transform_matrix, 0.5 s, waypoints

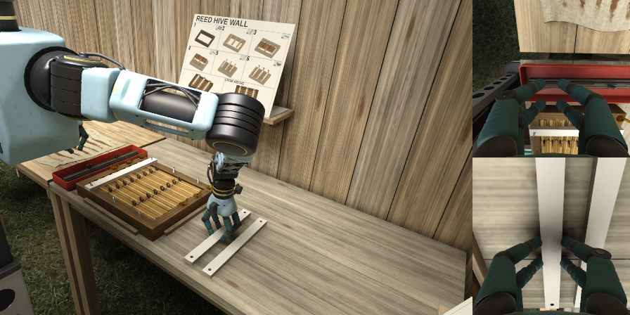R 385 -324 17, 0 0 -100, 2 -100 0, 24, tips 19 -19 130, 19 20 131, -19 20 131, -19 -19 130. L 295 298 125, -1 0 -100, 100 2 -1, 16, tips 19 16 131, 19 -16 131, -19 -16 131, -19 16 131. Base. Camera -219 -768 633, 74 50 -44, 59 -81 7
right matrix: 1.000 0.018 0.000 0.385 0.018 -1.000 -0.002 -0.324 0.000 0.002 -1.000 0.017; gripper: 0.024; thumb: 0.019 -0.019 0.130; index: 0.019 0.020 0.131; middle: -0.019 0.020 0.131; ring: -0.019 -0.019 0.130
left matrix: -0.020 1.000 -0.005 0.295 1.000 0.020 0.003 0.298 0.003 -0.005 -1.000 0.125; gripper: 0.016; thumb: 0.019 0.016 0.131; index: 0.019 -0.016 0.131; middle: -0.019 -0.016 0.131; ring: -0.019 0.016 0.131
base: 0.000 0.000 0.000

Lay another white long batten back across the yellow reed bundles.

right matrix: 1.000 0.018 0.000 0.385 0.018 -1.000 -0.002 -0.305 0.000 0.002 -1.000 0.092; gripper: 0.009; thumb: 0.019 -0.001 0.122; index: 0.019 -0.010 0.116; middle: -0.019 -0.010 0.116; ring: -0.019 0.010 0.116
left index: 0.019 -0.017 0.131
